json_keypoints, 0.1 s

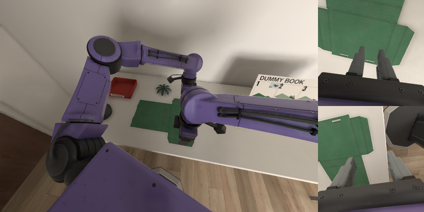R 312 39 167, 6 1 -100, -94 -34 -6, 67. L 525 116 113, -14 -4 -99, 93 34 -14, 28. Base. Head 30 53. Camera 114 37 582, 52 30 -80, 50 -87 0
{"right": {"points": [305.7, 37.5, 286.9, 353.2, 53.9, 169.6, 271.6, 24.7, 164.6]}, "left": {"points": [541.1, 121.6, 231.8, 546.8, 124.3, 109.6, 502.4, 108.3, 116.5]}, "base": [0.0, 0.0, 0.000], "head": [0.525, 0.925]}

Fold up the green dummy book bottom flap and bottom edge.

{"right": {"points": [319.1, 42.7, 224.6, 366.4, 59.6, 107.7, 287.2, 31.2, 102.0]}, "left": {"points": [550.2, 125.9, 193.8, 553.6, 127.2, 72.1, 515.3, 113.4, 77.8]}}
